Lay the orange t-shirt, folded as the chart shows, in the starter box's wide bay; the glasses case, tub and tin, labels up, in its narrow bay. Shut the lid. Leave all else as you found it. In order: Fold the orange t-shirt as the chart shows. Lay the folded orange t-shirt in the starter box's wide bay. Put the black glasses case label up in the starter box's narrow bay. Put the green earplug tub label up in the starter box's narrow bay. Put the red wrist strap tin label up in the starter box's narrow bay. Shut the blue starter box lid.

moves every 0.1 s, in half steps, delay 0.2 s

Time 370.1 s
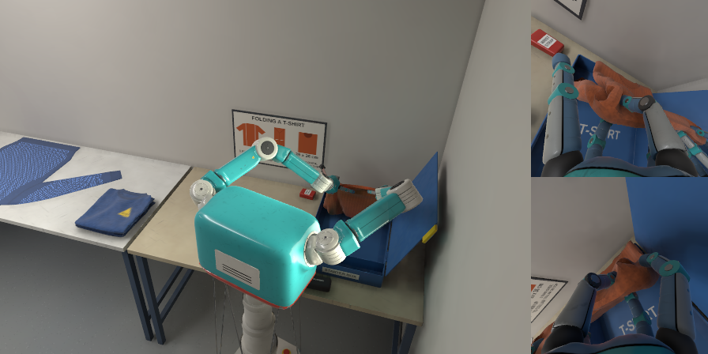C535 R635804645528558577480582446003t500491624i543500624m500507621r424500621e617727547 L583803663548558566534418547004t500508622i583500619m500491622r415500618e497733632

hold
hold
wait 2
R498500493 L497500495
R495504490499500501500 L495504490e496508507
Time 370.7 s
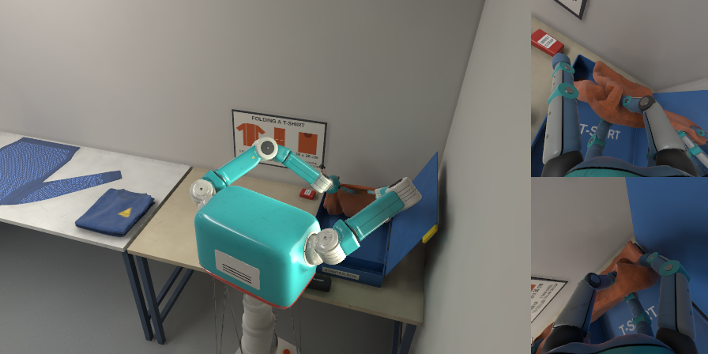C535 R635804645528558577480582446003t500491624i543500624m500507621r424500621e617727547 L583803663547558566534418547004t500508622i583500619m500491622r415500618e497733632

R495510485 L493510483499500501500e494518516
R495514479497500500500 L490514481496500502500e499514510
R493520475497500500500 L490520475
R491524471497500500500 L491522471499500501500
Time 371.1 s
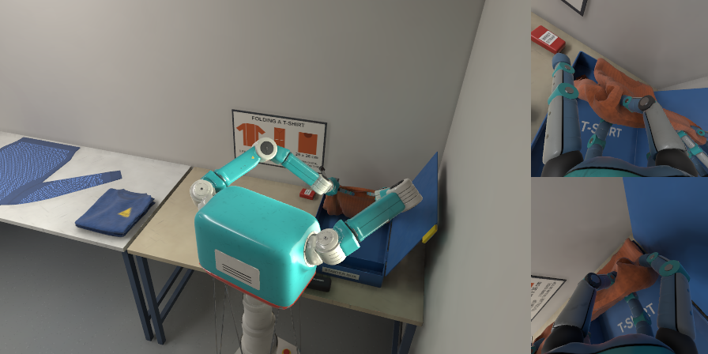C535 R634806643527559576480581444003t500491624i543500624m500507621r424500621e618728546 L582806660547559565534420548004t500508622i583500619m500491622r415500618e496735634

R490524469496500502500 L490524469497500503500
R490524469 L488522471
R488524471497498500500 L487522472497500503500
R491522471496500502500 L488524471497500503500e503518503
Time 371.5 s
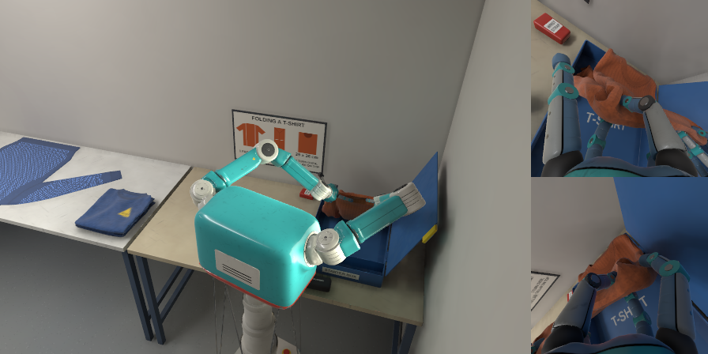C535 R633811637527561574479579443003t500491624i543500624m500507621r424500621e620729543 L580811655546561564535421550004t500508622i583500619m500491622r415500618e497736634

R491520474 L491522474e499526510
R492518476497500500500 L490518478497500500500e500522508
R495512482 L493510483
R495506488 L497504489499500501500
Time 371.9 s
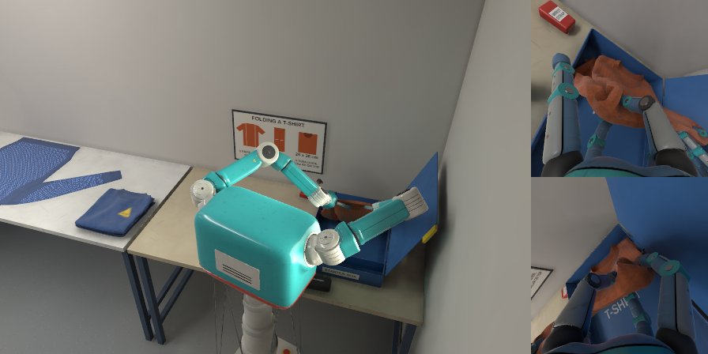C535 R631817632526563573479578441003t500491624i543500624m500507621r424500621e622732540 L578817649545563563537422551004t500508622i583500619m500491622r415500618e498740634

R498502493 L495502493
R500498497
hold
hold
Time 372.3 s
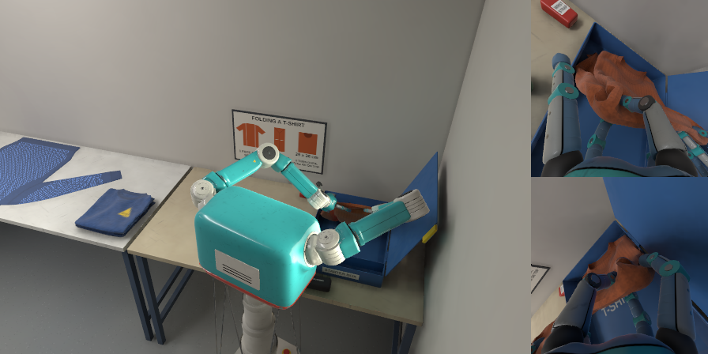C535 R630819630526563573479577440003t500491624i543500624m500507621r424500621e623733539 L578819647545564563537423552004t500508622i583500619m500491622r415500618e498742634

L499496499
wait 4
R498500496 L497498497
R498502493 L497502495
R497506489499498501500 L495506488
R495510485 L493510483
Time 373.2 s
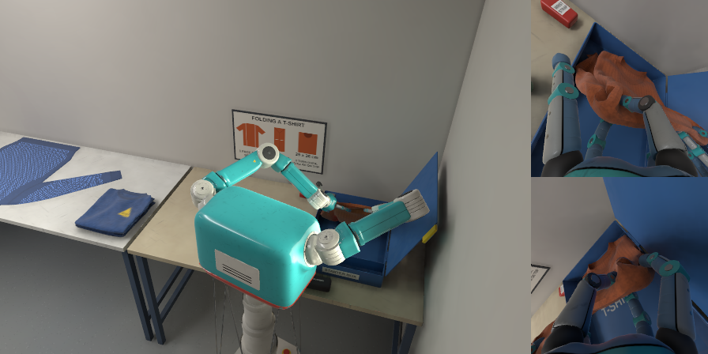C535 R630819630526563573479577440003t500491624i543500624m500507621r424500621e623734539 L578819647545564563537423552004t500508622i583500619m500491623r415500618e498742634

R495516479 L492516479
R493518475499498499500 L490520478499500501500
R491520474 L490520475e506522500
R490522472499498501500 L490520472e503526503
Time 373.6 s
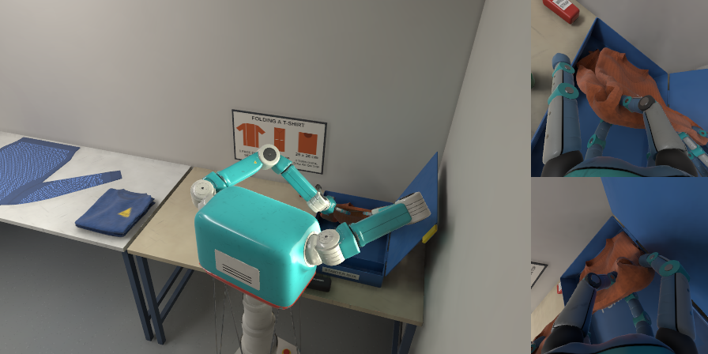C535 R629822627525564573479577440003t500491624i543500624m500507621r424500621e624735537 L577822644545564563537423552004t500508622i583500619m500491623r415500618e499743633

R490522472 L490522472497500500500e504526501
R491522471497500500500 L490522469e503522500
R490520469 L488520471499500501500e507522495
R488520471497500500500 L488520471497500503500e504524498
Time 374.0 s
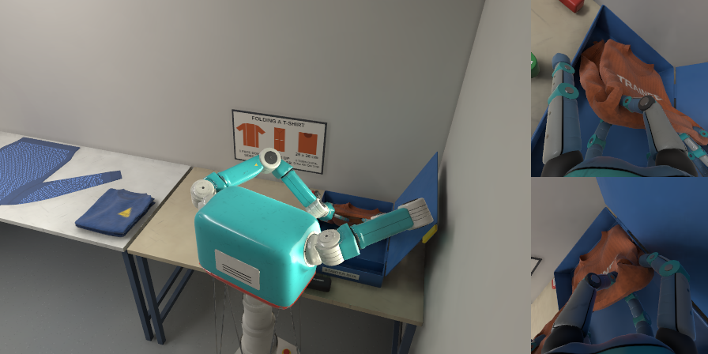C535 R627828620524565572479576438003t500491624i543500624m500507621r424500621e627740533 L575828638544565562538424553004t500508622i583500619m500491623r415500618e500750633

R490520472496500502500 L490520472497498503500e504528498
R490520472496500502500 L488522471e501528499
R488518471496500502500e508516483 L489518474497496500500e504528498
R490518472496500502500e507520480 L489516474496496502500e500532497
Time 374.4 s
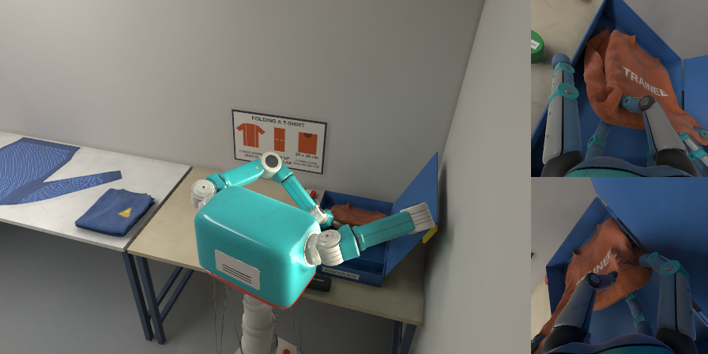C535 R625832615524567571479575437003t500491624i543500624m500507621r424500621e628742532 L573832633543567561539426555004t500508622i583500619m500491623r415500618e501754633

R492514476e508518483 L492512476497496503500e500528500
R493510483497500500500e505514486 L492510482499496501500e499524499
R495504488e502508491 L494506486e499514499
R495502490 L495504490
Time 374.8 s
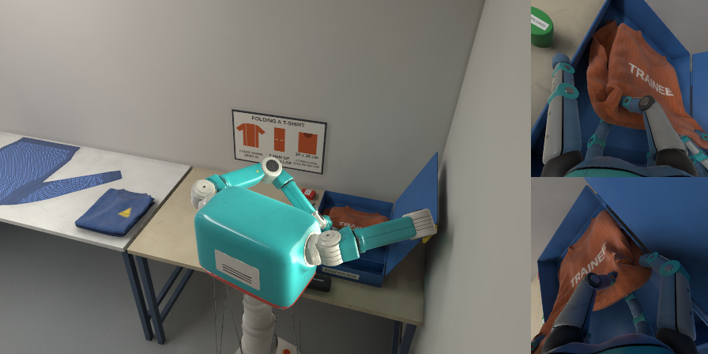C535 R623837610523569569478573435003t500491624i543500624m500507621r424500621e629745528 L571837627540569560538428557004t500508622i583500619m500491623r415500618e501760633

hold
R500498497
L497496500499500501500
hold
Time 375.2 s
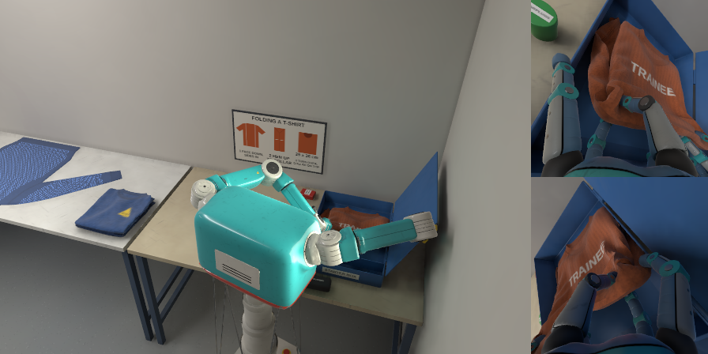C535 R622838608523569568478572434003t500491624i543500624m500507621r424500621e630746527 L570838625539569561538428558004t500508622i583500619m500491623r415500618e502762632

hold
hold
hold
hold
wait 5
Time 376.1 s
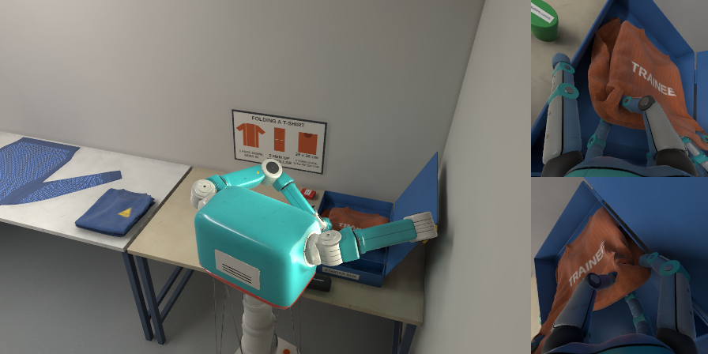C535 R623838608523569568478572434003t500491624i543500624m500507621r424500621e630746527 L570838626539570560538428558004t500508622i583500619m500491623r415500618e502762632

hold
hold
hold
hold
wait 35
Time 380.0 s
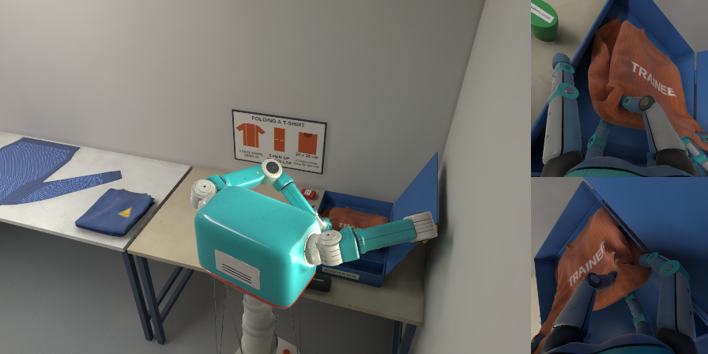C535 R623838608523569568478572434003t500491624i543500624m500507621r424500621e630746527 L570838626539570560538428558004t500508622i583500619m500491623r415500618e502762632

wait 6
Rt500507493m500487491
Rt500490498m500507500
Rt500490498m500509501
Rt500486500m500511502
Rt500485501m500512503
Rm500513502
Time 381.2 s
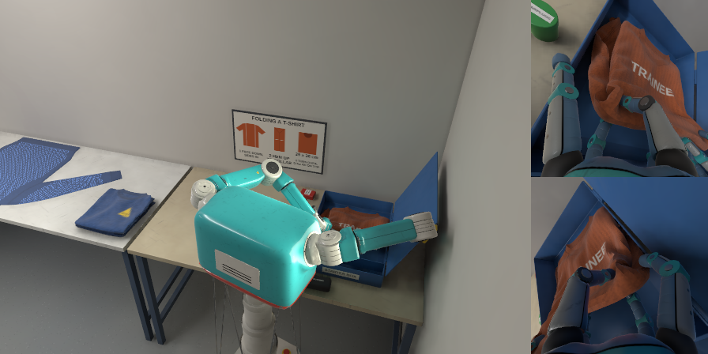C535 R623838608523569568478572434022t500480622i543500624m500515622r425500621e630746527 L570838626539570560538428558004t500508622i583500619m500491623r415500618e502762632

Rm500513502
Rm500513501
Rm500513501
Rm500513500
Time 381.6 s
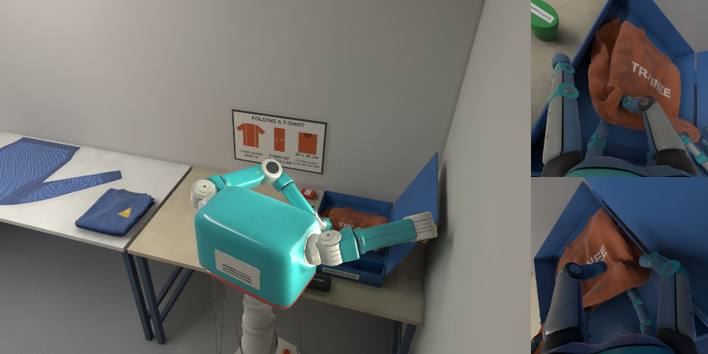C535 R623838608523569568478572434048t500468623i543500624m500529625r425500622e630746527 L570838626539570560538428558004t500508622i583500619m500491623r415500618e501762632

Rm500513499
Rm500512499
Rm500512498
hold
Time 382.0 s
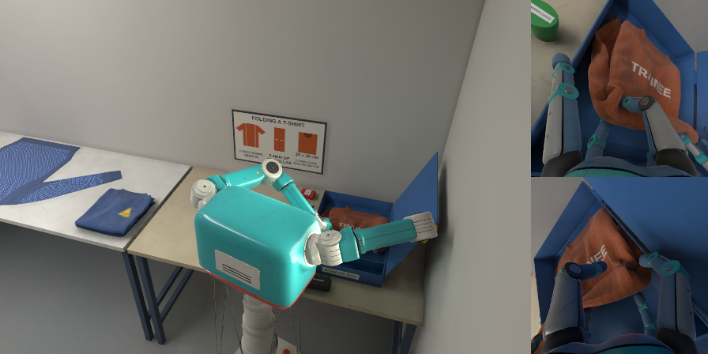C535 R623838608523569568478572434063t500468623i543500624m500544624r425500622e630746527 L570838626539570560538428558004t500508622i583500619m500491623r415500618e502762632

R497498497 L500498497t500479484i503500498m500531473r499500499
L498500496t500499495i507500495m500509491r496500497
R497500497 L498502496t500521501i511500491m500482500r490500492
R496500499 L498502496t500527502m500473501
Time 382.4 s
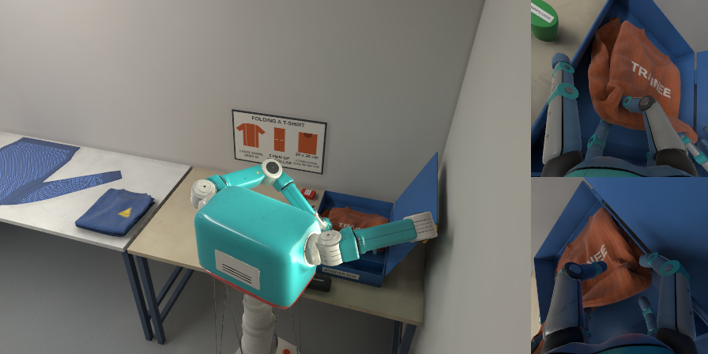C535 R622838608523569568478572434071t500468623i543500624m500552623r425500622e630747527 L570838625539570560538428558005t500509622i585500618m500491622r416500618e502762632

R496498499 L498502496t500528502i508500494m500469502r491500493
R497498497 L497502497t500514500m500482501r494500495
R497500497 L497502497t500504500i506500495m500493500r494500495
R497500497 L498502496t500498500m500499500r497500497e497514503
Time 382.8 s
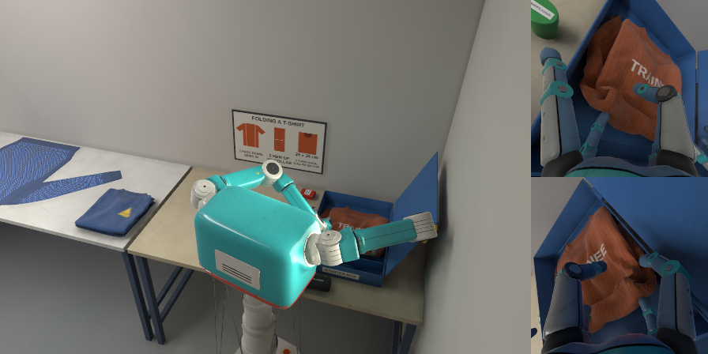C535 R622839608523569568478572434071t500468623i543500624m500553623r425500622e630747527 L570839625539570560538428558062t500538623i593500612m500463623r407500611e502763632

R496498496 L498500493t500498500i502500498m500501500e497518503
R494494495497500500500 L497496495e499508501
R494492492496500502500 L495492490
R491490489496500502500 L493490483
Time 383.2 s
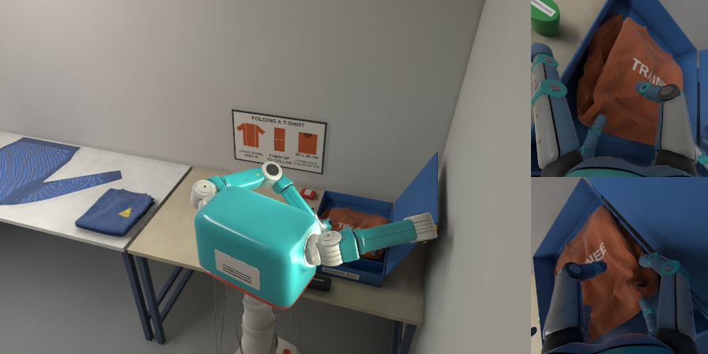C535 R621839607523570568478571434071t500468623i543500624m500553623r425500622e630747527 L569840624539570560538428558061t500537623i596500609m500463623r404500609e501765632

R489486485495500503500 L492488479
R488482484493500502500 L492486476e501502499
R488482489490500502500e496480499 L490484481
R490480496492500503500e497480497 L492482488
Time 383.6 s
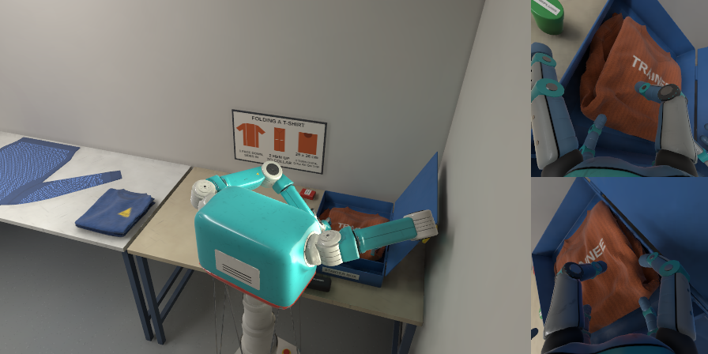C535 R619837605522573565477569431071t500468623i543500624m500553623r425500622e629744526 L568838621539570560538428558060t500536623i596500608m500463623r404500608e502764632

R492482500495500503500e496484502 L497484495e501484499
R496492499 Le501490499
hold
L499498499
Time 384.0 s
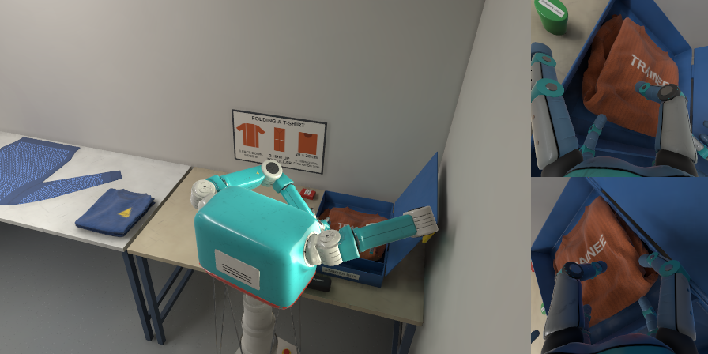C535 R617834604520576561476565428071t500468623i543500624m500553623r425500622e628740526 L567835619539570560538428558060t500536623i596500608m500463623r404500608e502763632

hold
R499496499 L497494500497500500500
R497494500e500502500 L496488502496500502500
R497490500497500500500e500500497 L493476505495500503500
R497486500496500502500e500494494 L491466508492500506500
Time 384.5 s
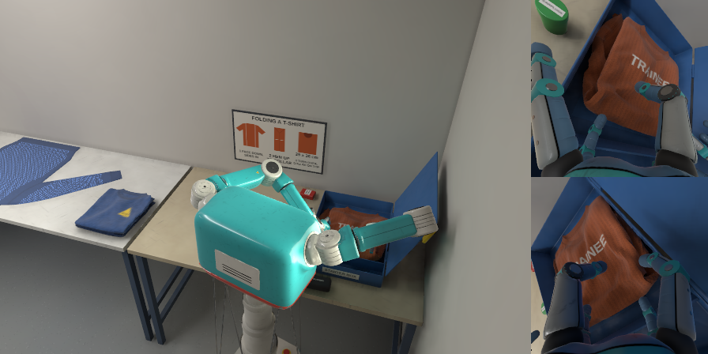C535 R617834604520577561476564427071t500468623i543500624m500553623r425500622e628740526 L567835619539571559538429559060t500536623i596500608m500463623r404500608e502762632

R496482502496500502500e496486502 L486458509489500509500
R495480503494500500500e496484502 L482452514486500509500
R493478505493500502500e495484503 L480454520485500508500
R493478505493500502500e495482503 L479458521484500509500
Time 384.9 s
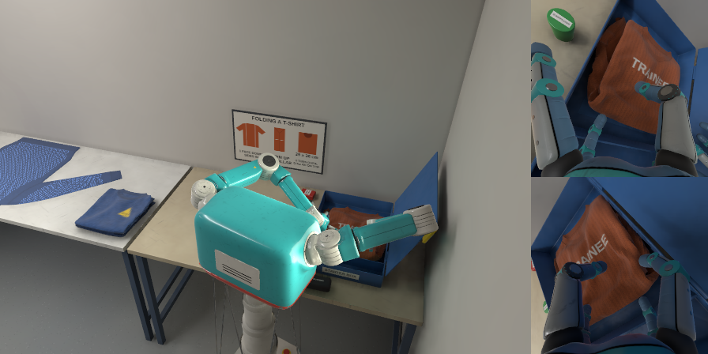C535 R617831604520579559475562425071t500468623i543500624m500553623r425500622e628738526 L564828621535577554542436564060t500536623i596500608m500463623r404500608e499757636

R495478503493500502500e493480505 L476466521485498511500
R495478503493500502500e493480505 L474476523485498511500
R495478503493500502500e493482505 L473482527485498511500
R492478503493500502500e495482503 L473486530484498512500
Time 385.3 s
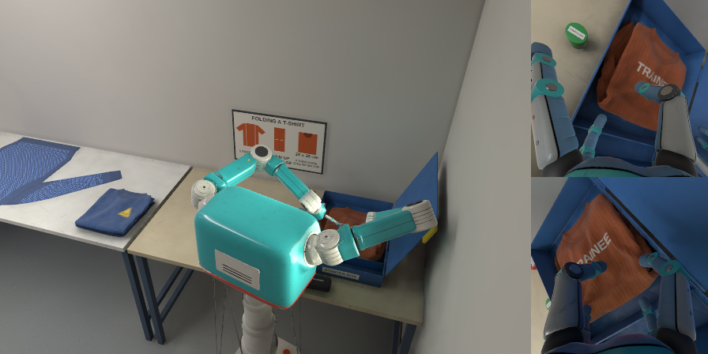C535 R615826605518582554474557422071t500468623i543500624m500553623r425500622e626733527 L559820626528586543546448572060t500536623i596500608m500463623r404500608e490750646

R492478503493500502500e495482503 L472488531484498512500
R493478505493500502500e495484503 L471488533485496511500
R495478503493500502500e495486503 L467488534485496511500
R493478502493500505500e494486500 L465490539484496512500
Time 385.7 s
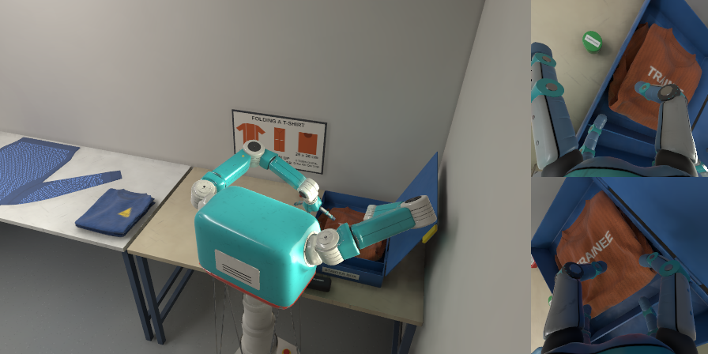C535 R614822606517585549473552419071t500468623i543500624m500553623r425500622e625730528 L552817633519592533549462579060t500536623i596500608m500463623r404500608e482749652

R493478505495500503500e495488503 L465492539484498512500
R495478503493500502500e495490503 L464492540485498511500
R495480503493500502500e497494503 L467492540486498509500
R495482503494500500500e500498500 L471496533488496508500
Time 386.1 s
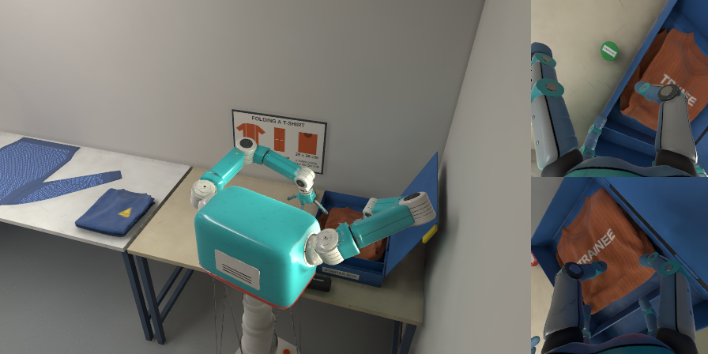C535 R613818607515588545472547416071t500468623i543500624m500553623r425500622e623727528 L544816642511597522550476583060t500536623i596500608m500463623r404500608e473749657

R496488499496500502500 L477496525492498506500
R499492499 L485496516495500506500
R500492500 L491496508
L496498502
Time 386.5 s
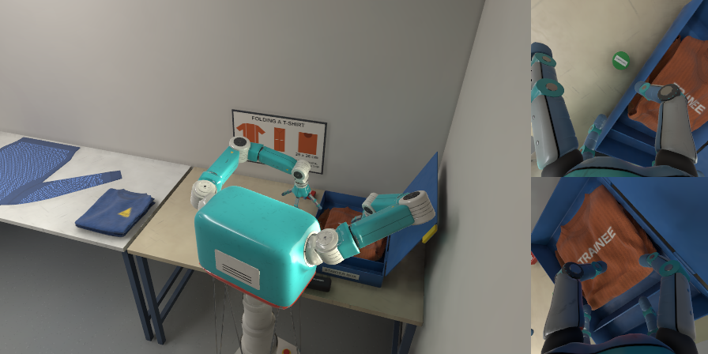C535 R612816607514590542472544415071t500468623i543500624m500553623r425500622e623726528 L539816648505599515550485585060t500536623i596500608m500463623r404500608e468750660

hold
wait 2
Rt500495501i504500500m500504500r498500499
Rt500474503i522500500m500520499r489500495
Rt500448493i545500490m500534491r478500486
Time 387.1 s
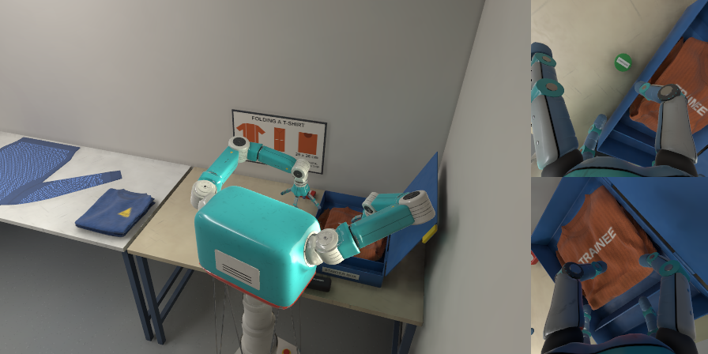C535 R612815608514590542472544415072t500467623i544500624m500553623r425500622e623726528 L539816648505599515550485585060t500536623i596500608m500463623r404500608e468750660

Rt500441481i552500479m500542481r474500480
Rt500456478i542500475m500534478r480500482
Rt500476482m500521483
Rm500510490
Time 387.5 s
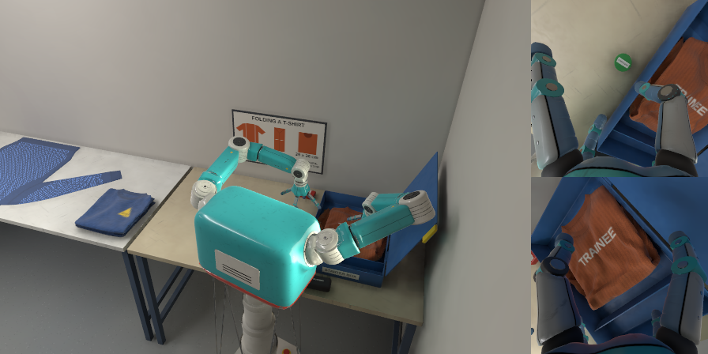C535 R612816608514590542472544415126t500406610i595500609m500596609r400500605e623726528 L539816648505599515550485585060t500536623i596500608m500463623r404500608e468750660

Rt500495494
hold
R497498500499502501500 L497498500
R496498502500504503500t500497497 L495496503
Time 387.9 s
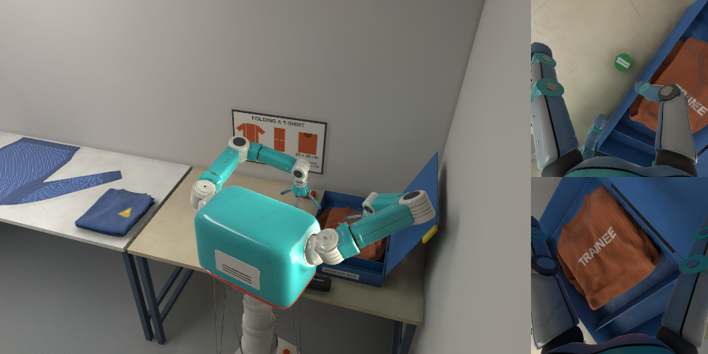C535 R612816608514590542472544415126t500398603i604500600m500604600r396500600e623726528 L539816648505599515550485585060t500536623i596500608m500463623r404500608e468750660

R495496506500508506500 L491496508500502500500
R493496507499512510500 L488496511500504500500
R489496512499516513500 L484496515499506501500
R487494515499520516500t500499498 L478496518499508501500
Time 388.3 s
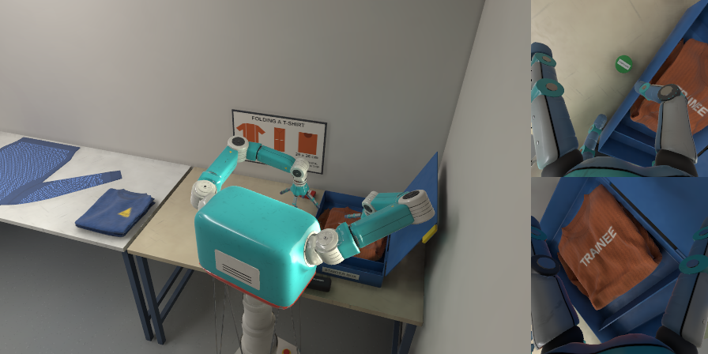C535 R611816609512590541466542416126t500397601i604500600m500604600r396500600e623726529 L538816650505599515551485585060t500536623i596500608m500463623r404500608e467749661

R487494518498522517500 L477494520501508501500
R486496519497522519500 L479494521501510501500
R484496518500522518500 L479494521501510501500
R485496516500524518500 L477494520500508500500
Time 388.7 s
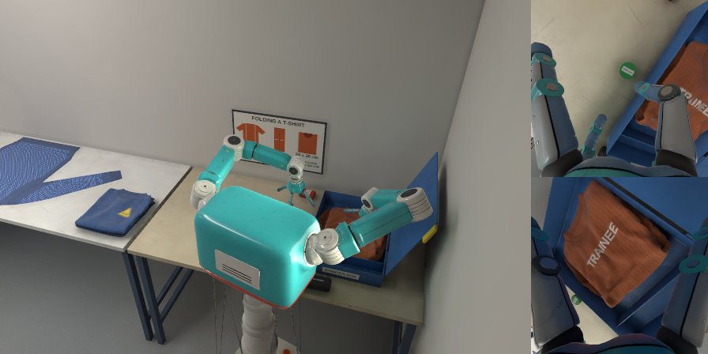C535 R608815613506592538447535423126t500397601i604500600m500604600r396500600e622727533 L533815655505599514557485581060t500536623i596500608m500463623r404500608e461749663

R484496518500524518500 L477494520500508500500
R483496519500522518500 L477496520500508503500
R484496518498522517500 L479496521500508503500
R484496518498522517500 L480496520501508501500
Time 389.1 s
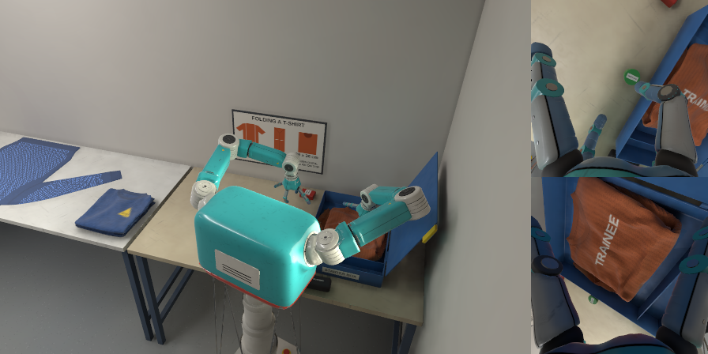C535 R605815617501593537431527433126t500397602i604500600m500604600r396500600e622728536 L529815659505599514561485578060t500536623i596500608m500463623r404500608e456749664

R483498519500524518500 L478494518501510501500
R483496519500524518500t500498497e495504517 L478494518500510503500
R483496519500522518500e494500516 L480496520499508501500
R481496518500522518500 L480496520500508500500
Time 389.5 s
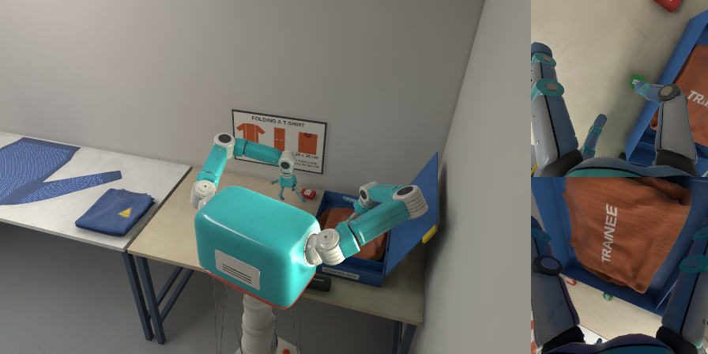C535 R601815622493593536416514448126t500397602i604500600m500604600r396500600e621730541 L524814664505599514568486572060t500536623i596500608m500463623r404500608e450748665

R481498518498522520500 L478494518501508501500
R481498518498522520500 L480494517501508501500
R481498518500524518500 L480496517500508500500
R480496520498524517500 L481496518500508500500
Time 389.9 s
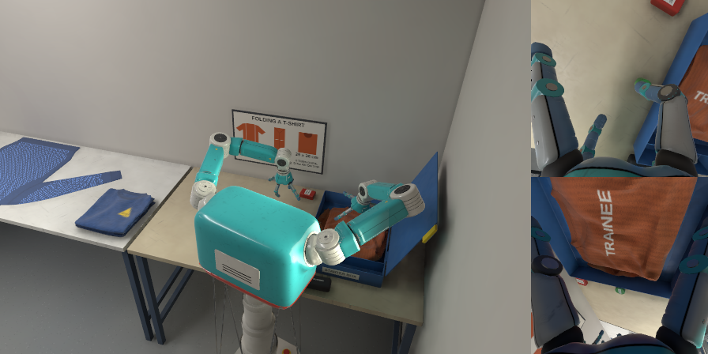C535 R597815626485592537407500463126t500397602i604500600m500604600r396500600e621732544 L519814669505599515572487568060t500536623i596500608m500463623r404500608e446748666

R480496520498522517500 L481496518501508501500
R480498520497522519500 L483496517500510503500
R480498520494522519500 L481496515500510503500
R479498521490520518500 L481496515500508500500
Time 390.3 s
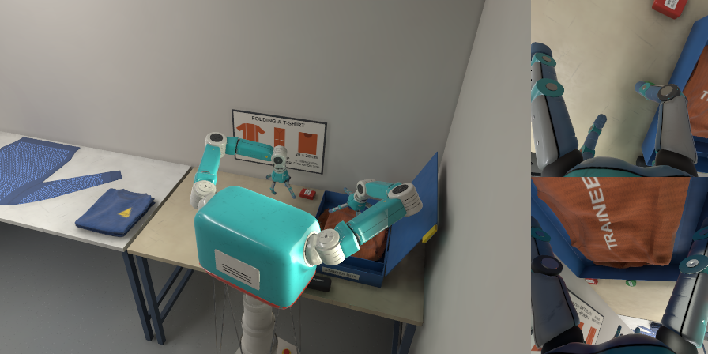C535 R593815630481591538403488478126t500397602i604500600m500604600r396500600e620733547 L516814673505599515576487564060t500536623i596500608m500463623r404500608e442748666

R479498521490520518500 L480496517500508500500
R479498521490520518500e487510529 L483496517501508501500
R477498523490520518500e486508528 L484496515501508501500
R477500523490520518500e489514525 L483496517500508500500
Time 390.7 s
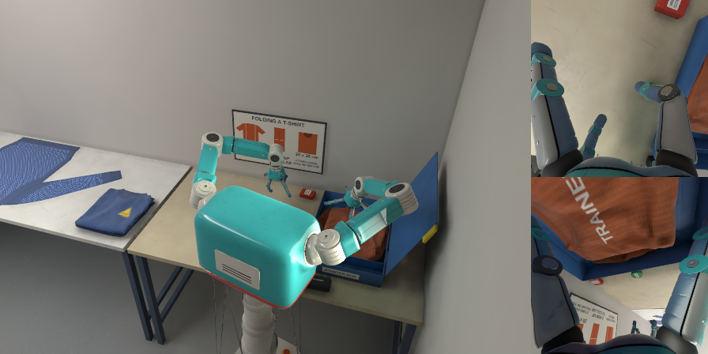C535 R587815636473590534404472497126t500397602i604500600m500604600r396500600e618736553 L511813677505599514581488558060t500536623i596500608m500463623r404500608e437748667

R476500521488520519500e491518522 L481498515500510500500
R476500521488520519500e490518523 L482498514501510501500
R476502521490520518500e489518525 L482496514500510503500
R474502523490518518500e487518523 L484496515500510503500
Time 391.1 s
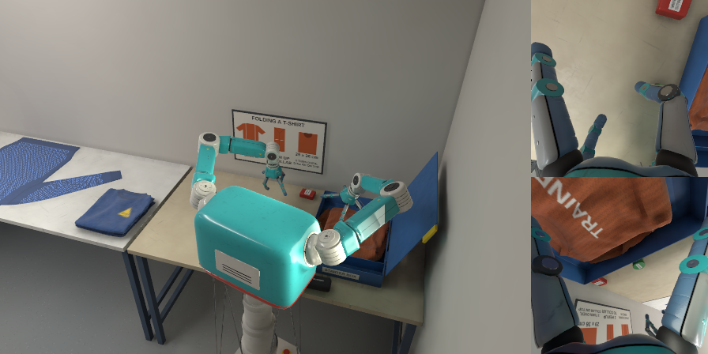C535 R582816641465588531410459515126t500397602i604500600m500604600r396500600e615740559 L507814681505599514585488552060t500536623i596500608m500463623r404500608e434748666

R474502523490520518500e486518525 L484498515501510501500
R474502523490520518500e486520525 L484498515501510501500
R474502523490520518500e487520521 L482496514501512501500
R474504520488520519500e486520522 L484496512501512501500
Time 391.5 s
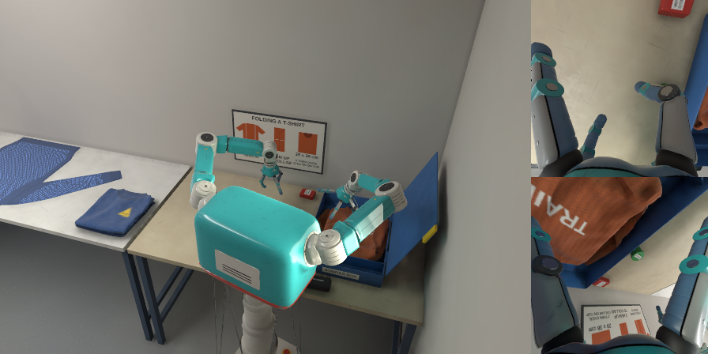C535 R577817646459586529418451530126t500397602i604500600m500604600r396500600e613743563 L504814684505599514588489546060t500536623i596500608m500463623r404500608e431748666

R474504520488520519500e487524521 L485496514500510500500
R473504521490520518500e492534515 L485496514499510501500
R470506522490520518500e492538515 L485498514500510503500
R470506519490520518500e492534512 L484498512501510501500
